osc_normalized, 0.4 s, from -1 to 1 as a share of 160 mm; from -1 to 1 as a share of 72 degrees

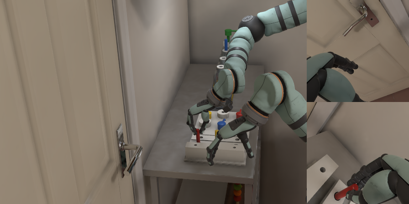R 539 -56 70, 5 -1 -100, 97 -25 5, 3, tips 12 30 104, 20 46 106, 5 45 105. L 490 293 190, 0 1 -100, -100 -9 0, 81, tips 13 10 103, 18 -89 104, 3 -89 105. Base. Camera 649 1265 828, 2 -90 -44, -100 2 -7

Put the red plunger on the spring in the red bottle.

[-0.020, -0.058, 0.252, 0.000, 0.000, 0.000, 1.00, 0.001, 0.007, -0.004, 0.000, 0.000, 0.000, 0.000, 0.000, 0.000, 0.001, 0.003, -0.001, 0.000, 0.000, 0.000, -1.00, 0.000, 0.000, 0.000, 0.000, 0.000, 0.000, 0.000, 0.000, 0.000, 0.000, 0.000, 0.000]
